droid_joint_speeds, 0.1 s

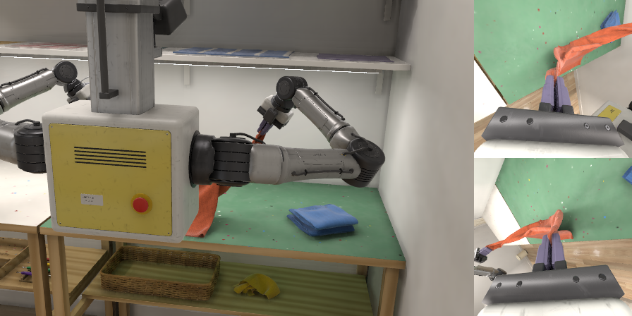R joints 72 60 -47 112 98 -85 69, 504 -268 1106, 29 48 -83, -23 -80 -55, 3. L joints 91 66 -71 106 114 -78 20, 500 291 1115, 18 -55 -82, -42 -79 44, 4. Torso joints 356. Base. Camera -984 -388 1456, 95 13 -29, 14 -99 3

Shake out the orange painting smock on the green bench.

[0.08, 0.06, 0.18, -0.15, 0.32, -0.11, -0.47, 1.00, 0.05, 0.24, 0.10, -0.04, 0.09, 0.03, 0.37, 0.94, 0.000, 0.000, 0.000, 0.00]
